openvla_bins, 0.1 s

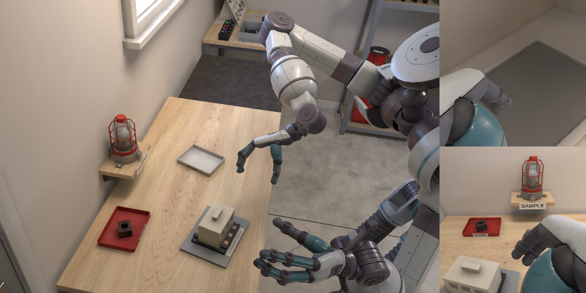R 126 90 1290, -27 96 12, -91 -29 31, 99, tips 22 -2 153, 29 118 155, 6 118 155. L 116 202 831, -89 -42 18, 33 -32 89, 119, tips 21 14 152, 30 -130 154, 6 -130 154. Camera 1952, 5 -79 -61

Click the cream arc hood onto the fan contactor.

done
